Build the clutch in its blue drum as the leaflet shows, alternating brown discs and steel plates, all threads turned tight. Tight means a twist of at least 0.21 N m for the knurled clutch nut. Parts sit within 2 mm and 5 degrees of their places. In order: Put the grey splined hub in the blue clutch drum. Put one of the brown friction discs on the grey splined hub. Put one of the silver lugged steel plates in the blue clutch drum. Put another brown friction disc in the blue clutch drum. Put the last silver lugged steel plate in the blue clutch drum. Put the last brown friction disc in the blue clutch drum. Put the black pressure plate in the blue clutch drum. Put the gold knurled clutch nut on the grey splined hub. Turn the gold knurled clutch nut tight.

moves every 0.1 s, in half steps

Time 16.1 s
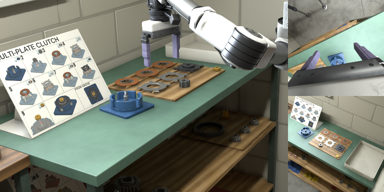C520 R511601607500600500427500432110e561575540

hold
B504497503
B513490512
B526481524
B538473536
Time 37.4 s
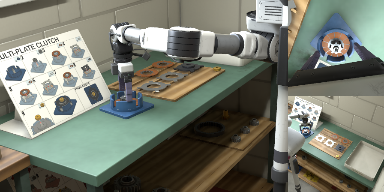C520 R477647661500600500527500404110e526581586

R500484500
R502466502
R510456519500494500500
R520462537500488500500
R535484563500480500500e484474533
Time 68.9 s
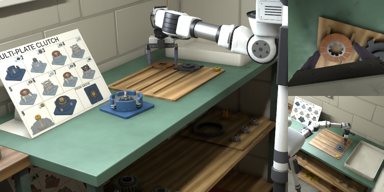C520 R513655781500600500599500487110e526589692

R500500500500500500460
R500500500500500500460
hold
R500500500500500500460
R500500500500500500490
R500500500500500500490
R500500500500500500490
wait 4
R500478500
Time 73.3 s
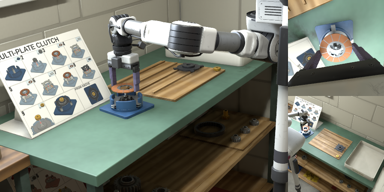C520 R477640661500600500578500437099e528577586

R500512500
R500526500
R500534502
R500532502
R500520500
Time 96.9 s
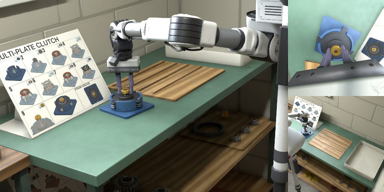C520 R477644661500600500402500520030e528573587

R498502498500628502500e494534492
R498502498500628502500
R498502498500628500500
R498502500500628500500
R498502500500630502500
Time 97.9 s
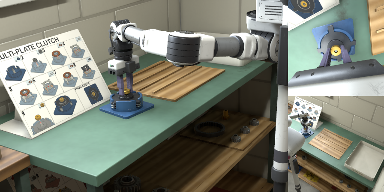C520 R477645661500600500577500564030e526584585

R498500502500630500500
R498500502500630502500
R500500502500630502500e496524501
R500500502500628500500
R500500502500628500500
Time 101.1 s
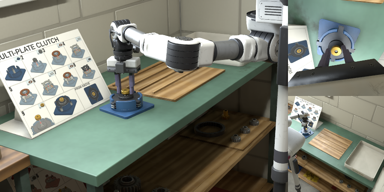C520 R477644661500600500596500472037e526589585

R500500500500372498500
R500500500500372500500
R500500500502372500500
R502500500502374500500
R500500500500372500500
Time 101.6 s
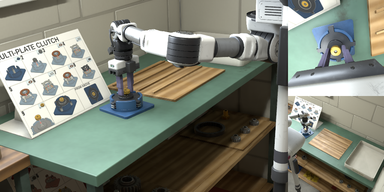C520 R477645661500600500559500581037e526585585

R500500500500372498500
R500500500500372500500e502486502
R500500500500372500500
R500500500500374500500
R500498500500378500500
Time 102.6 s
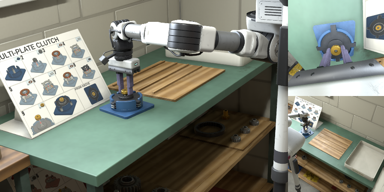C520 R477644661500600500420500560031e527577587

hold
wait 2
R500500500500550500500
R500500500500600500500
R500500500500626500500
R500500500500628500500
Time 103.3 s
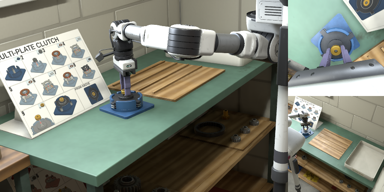C520 R477645661500600500474500596031e527580586

R500500500500628500500
R500500500500628500500
R500500502500628500500
R500500502500628500500
R500500502500628500500
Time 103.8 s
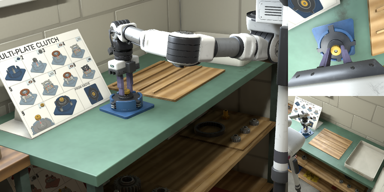C520 R477645661500600500568500574031e526585585

R500500502500628500500
R500500502500628500500
R500500502500628502500
R500498502500628502500e496522501
R502498502500628500500
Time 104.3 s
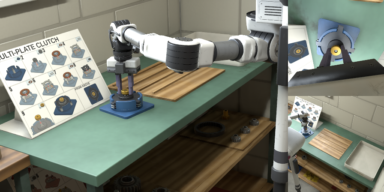C520 R477645661500600500592500461031e526589585

R502498502500628500500
R502498502500628500500
R502498502500630500500
R502498502500630500500
R502498502500628500500
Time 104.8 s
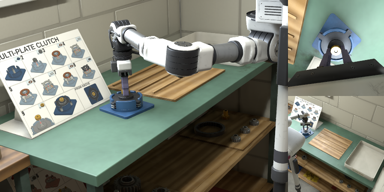C520 R477645661500600500515500401031e525592585

R502498500500628500500
R502498500500626500500
R502498500500618500510
R502498500500578500507
R502498500500534500500
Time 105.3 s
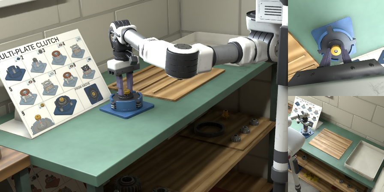C520 R477645661500600500424500435031e525594585

hold
hold
hold
hold
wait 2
R500500500500450500500
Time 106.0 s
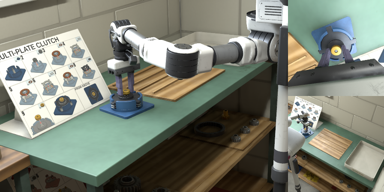C520 R477645661500600500425500434038e525594585

R500500500500400500500
R500500500500374500500
R500500500502372500500e503498497
R500500500502372500500
R500500500500372500500
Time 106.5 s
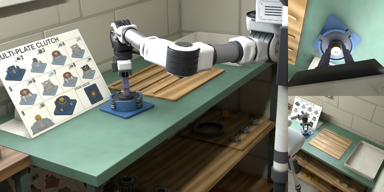C520 R477645661500600500524500403038e525593585

R500500500500372498500
R500500500500372500500
R500500498500372500500
R500500500500372500500
R500500500502372500500e500494502
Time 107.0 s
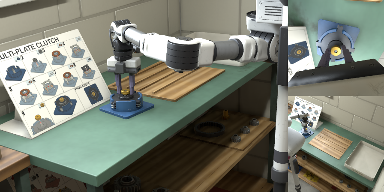C520 R477645661500600499598500480038e526589585

R500500500502372500500
R500502500502372500500
R500500500500372498500
R500500500500374498500
R500500500500374500500
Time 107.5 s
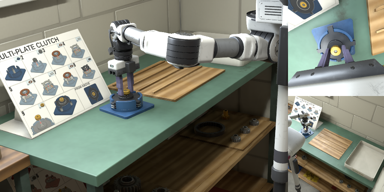C520 R477645661500600500561500579038e526586585

R500500500500372500500
R500500500500372500500
R500498500500372500500
R500500500500372500500e504482501
R500500500500374500500
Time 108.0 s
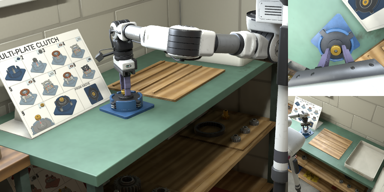C520 R477645661500600500455500589038e527580586

R500500500500384500462
R500500500500424500500
R500500500500468500500
hold
hold
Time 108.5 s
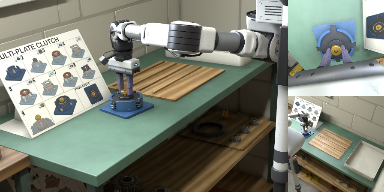C520 R477645661500600500420500561030e527577587

R500500500500500500500
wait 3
R500500500500550500500
R500500500500600500500
R500500500500626500500
R500500500500626500500
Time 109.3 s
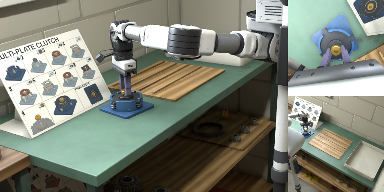C520 R477645661500600500464500593030e527580586

R500500500500628500500
R500500500500628500500e497528495
R500500500500628500500
R500500502500628500500
R500500502500628500500
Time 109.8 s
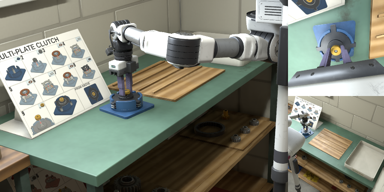C520 R477645661500600500568500573030e526586585

R500500502500628500500
R500500502500628500500
R500500502500628502500
R500500502500628502500
R500500502500628500500
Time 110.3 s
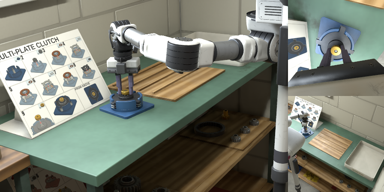C520 R477645661500600500596500470030e526589585

R502500502500628500500
R502500502500628500500
R502500502500628500500
R502500502500628500500
R502500500500628500500
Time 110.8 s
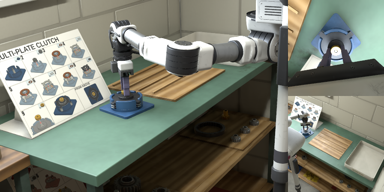C520 R477645661500600500526500403030e525592585

R502500500500628500500
R502500500500626500500
R502500500500616500510
R502500500500576500508
R502500500500534500500
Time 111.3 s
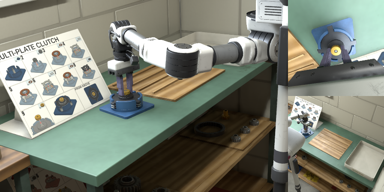C520 R477645661500600500426500433030e525594585

hold
hold
hold
hold
hold
R500498500500450500500e500502500
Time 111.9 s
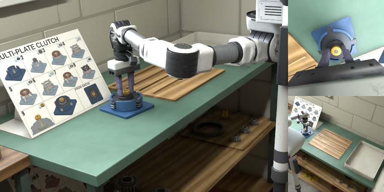C520 R477645661500600500425500434038e525594585

R500500500500400500500
R500500500500374500500
R500500500500372500500
R500500500502372500500
R500500500500372500500
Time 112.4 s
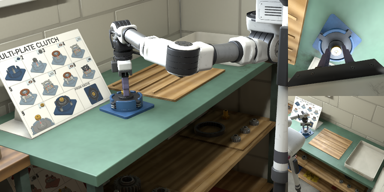C520 R477645661500600500524500403038e525592585

R500500500500372500500e500496500
R500500500500372500500
R500500500502372500500
R498500500500372500500
R500500500500372500500
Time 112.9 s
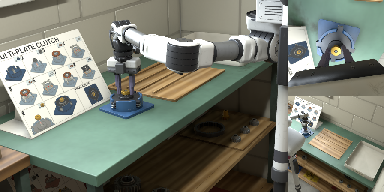C520 R477645661500600500598500480038e525590585

R500500500500372500500
R500500500502372500500
R500500500502372500500
R500500500502374500500
R500500500500374498500
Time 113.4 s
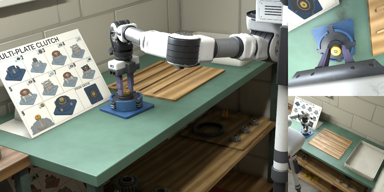C520 R477645661500600500569500572038e526586585

R500500500500372498500e502486502
R500500500500372500500
R500500500500372500500
R500500500500372500500
R500500500500374500500e502486502
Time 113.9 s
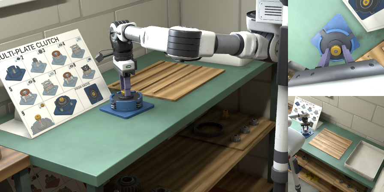C520 R477645661500600500454500589038e527581586

R500500500500384500462
R500500500500424500500
R500500500500468500500
hold
hold
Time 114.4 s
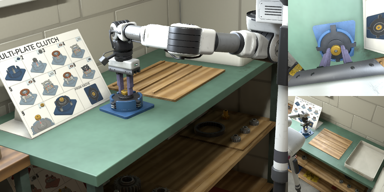C520 R477645661500600500420500560031e527579586

hold
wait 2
R500500500500550500500
R500500500500600500500
R500500500500626500500
R500500500500626500500
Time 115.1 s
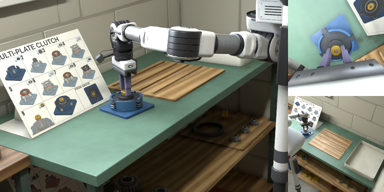C520 R477645661500600500454500589031e527581586

R500500500500628500500
R500500500500628500500
R500500502500628500500
R500500502500628500500
R500500502500628502500
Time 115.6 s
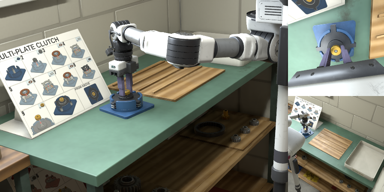C520 R477645661500600500559500580031e526586585

R500500502500628502500
R500500502500628500500
R500500502500628500500
R500500502500628500500
R502500502500628502500
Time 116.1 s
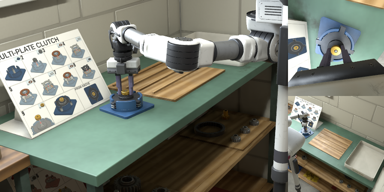C520 R477645661500600500596500471031e526589585

R502500502500628502500e498518500
R502500502500628500500
R502500502500630500500
R502500502500630500500
R502500502500628500500
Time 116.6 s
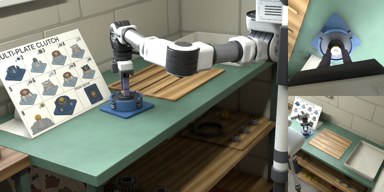C520 R477645661500600500514500401031e525593585

R502500500500628500500
R502500500500626500500
R502500500500618500510
R502500500500576500507
R502498500500532500500
